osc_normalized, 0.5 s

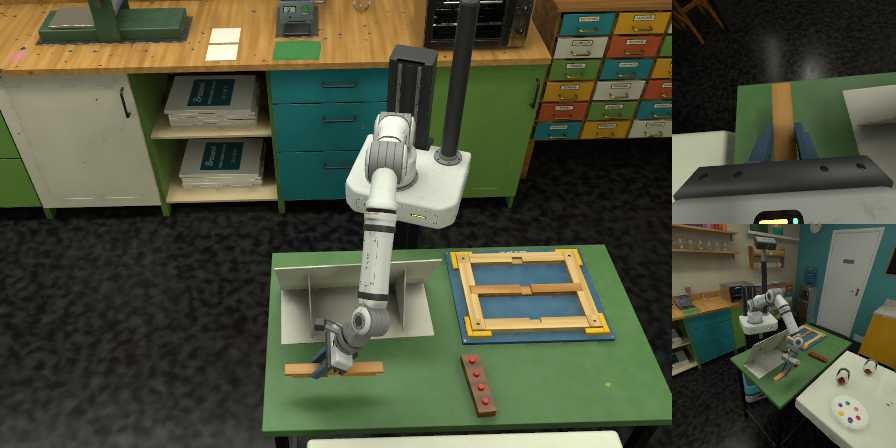R 749 -9 96, 20 -54 -82, -94 -34 0, 29. Base. Camera 1586 327 1470, -68 -23 -70, -31 95 -1

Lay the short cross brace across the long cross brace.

[0.001, 0.002, 0.236, 0.000, 0.010, 0.002, 0.74, 0.000, 0.000, 0.000]
